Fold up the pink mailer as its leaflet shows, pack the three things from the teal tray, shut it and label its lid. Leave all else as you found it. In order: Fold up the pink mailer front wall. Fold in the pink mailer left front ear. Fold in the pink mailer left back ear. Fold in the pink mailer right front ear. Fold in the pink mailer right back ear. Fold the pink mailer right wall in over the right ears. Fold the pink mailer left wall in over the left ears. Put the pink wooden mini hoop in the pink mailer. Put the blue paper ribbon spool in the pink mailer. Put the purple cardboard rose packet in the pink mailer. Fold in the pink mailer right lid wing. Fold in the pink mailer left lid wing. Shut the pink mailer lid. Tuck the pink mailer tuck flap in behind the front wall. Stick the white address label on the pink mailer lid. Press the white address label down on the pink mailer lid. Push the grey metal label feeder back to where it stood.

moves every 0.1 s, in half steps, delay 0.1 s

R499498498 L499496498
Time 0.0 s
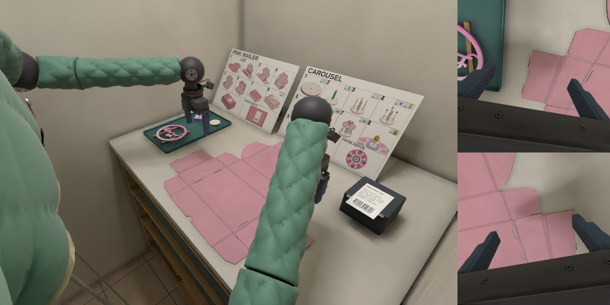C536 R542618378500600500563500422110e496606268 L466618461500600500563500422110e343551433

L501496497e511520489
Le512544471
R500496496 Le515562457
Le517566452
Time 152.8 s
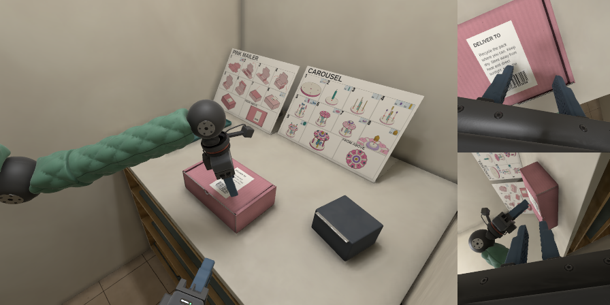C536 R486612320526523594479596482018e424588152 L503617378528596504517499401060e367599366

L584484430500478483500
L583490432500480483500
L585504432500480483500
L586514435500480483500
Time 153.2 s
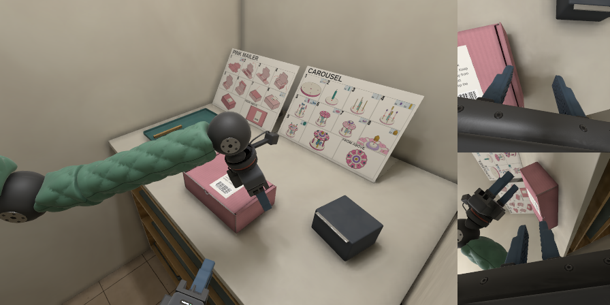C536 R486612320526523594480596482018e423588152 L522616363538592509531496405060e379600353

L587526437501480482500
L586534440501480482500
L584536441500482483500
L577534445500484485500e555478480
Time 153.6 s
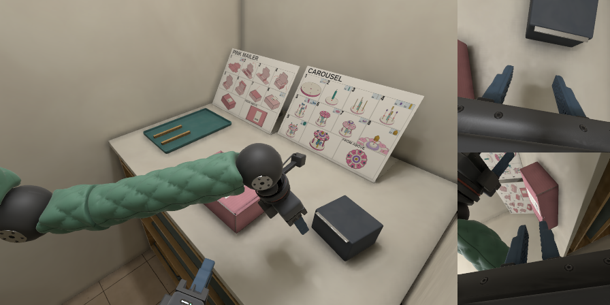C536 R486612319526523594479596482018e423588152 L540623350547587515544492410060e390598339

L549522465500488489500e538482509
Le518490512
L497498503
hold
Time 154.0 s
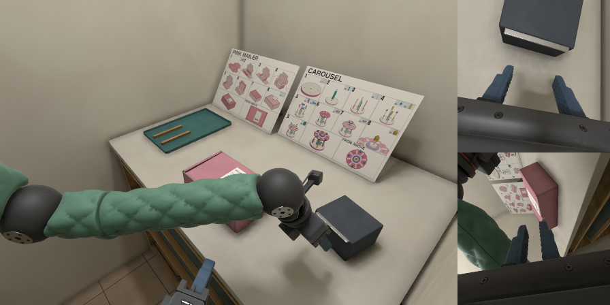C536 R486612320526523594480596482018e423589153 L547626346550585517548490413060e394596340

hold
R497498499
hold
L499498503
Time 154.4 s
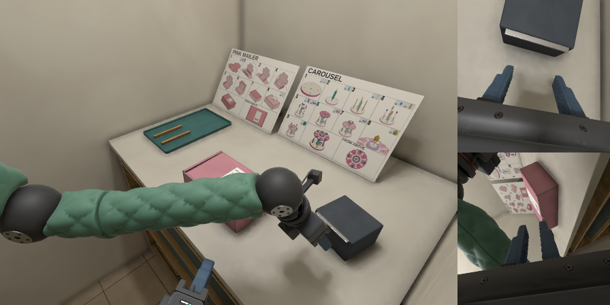C536 R486612319526523594479596482018e423588152 L547626346550585517548490413060e394596340

hold
hold
hold
hold
L519534514
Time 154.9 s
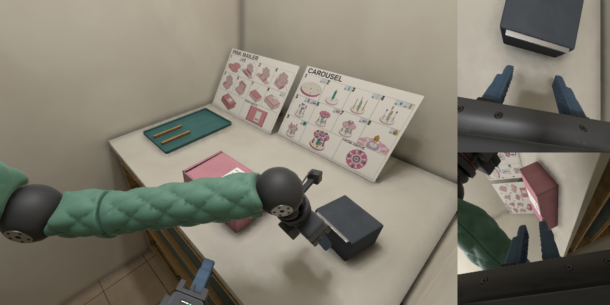C536 R486612320526523594480596482018e423588153 L547626346550585517548490413060e394596341

L539566527
L547562531
L543536528
L543512528499496498500
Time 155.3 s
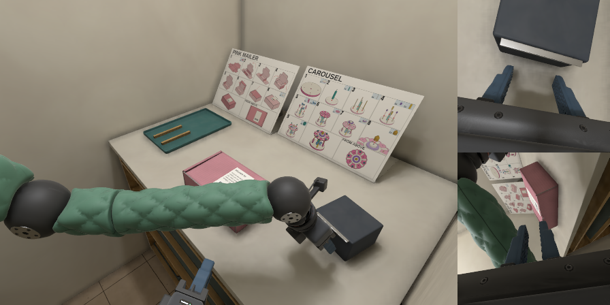C536 R486612320526523594479596482018e423588153 L555637351550585517548490413060e402591342

L544500530499492498500
L553492535501490497500
L559494539502490499500
L561496540502488499500
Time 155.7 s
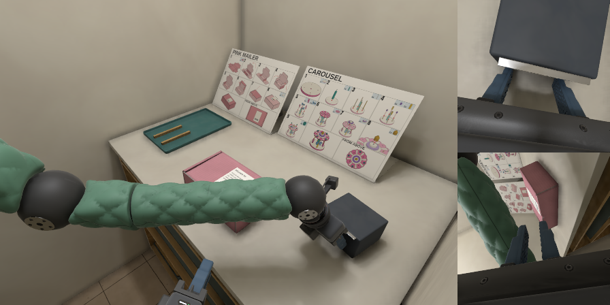C536 R486612319526523594480596482018e423589153 L564638356549585519552489415060e413584342

L562496542501488497500
L559494539501488497500e576432517
L556492538501488497500e578422529
L553492541503488497500e581414519
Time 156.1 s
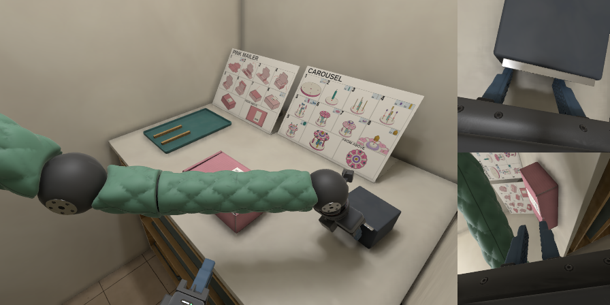C536 R486612320526523594479596482018e423589153 L576639362547586522558490419060e426572345

L549488536503488497500
L511474506501492497500
L471458481
L441446459
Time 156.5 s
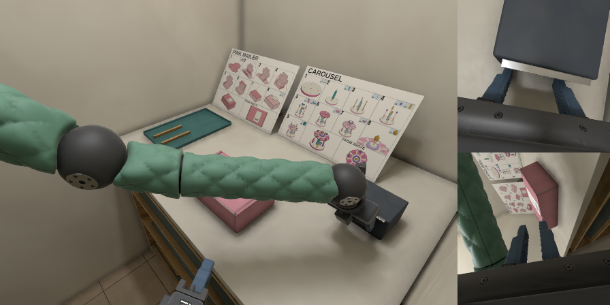C536 R486612320525523594479596482018e423589153 L581636365545586525562490422060e429569346

L433432451
L432424450
L434420447e452540493
L437420450e461530494
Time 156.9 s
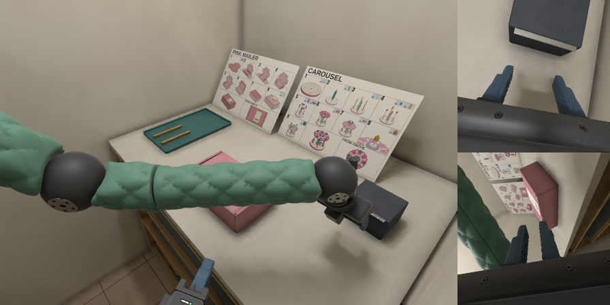C536 R486612320526523594480596482018e423588152 L568622355546585526562489422060e415582344

L442428457e469524493
L462452470
L482480488
hold
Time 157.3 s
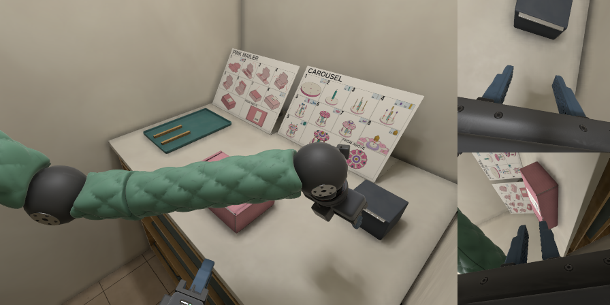C536 R486612319526523594480596482018e423589153 L559611348546585526562490423060e410586343

hold
hold
hold
L496494500
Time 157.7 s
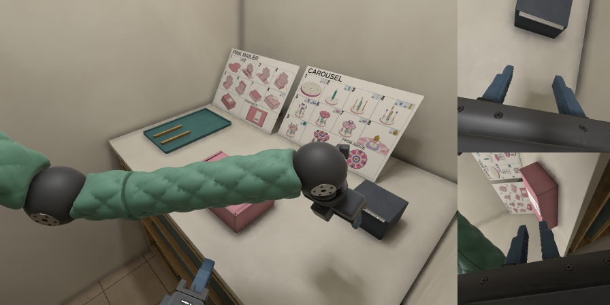C536 R486612320526523594480596482018e423588153 L559611348546585526562490423060e409586343

L496494500
hold
hold
hold
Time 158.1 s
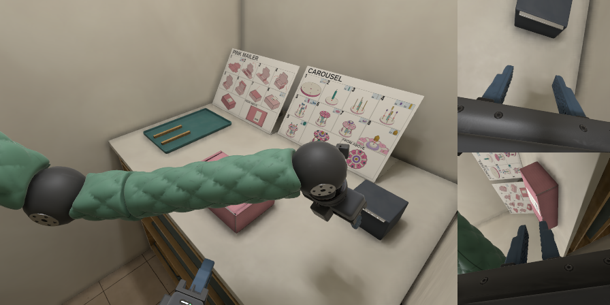C536 R486612320526523594480596482018e423588153 L559610348546585526562490423060e409586343

hold
hold
hold
hold
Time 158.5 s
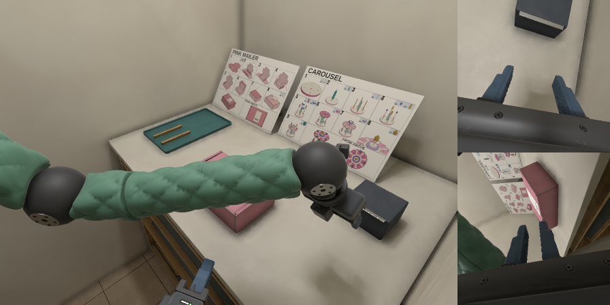C536 R486612320526523594480596482018e423588153 L559610348546585526562490423060e409586343

hold
hold
hold
hold
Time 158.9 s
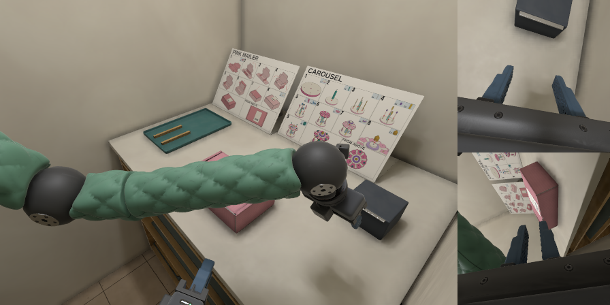C536 R486612320526523594480596482018e423588153 L559610348546585526562490423060e409586343

done
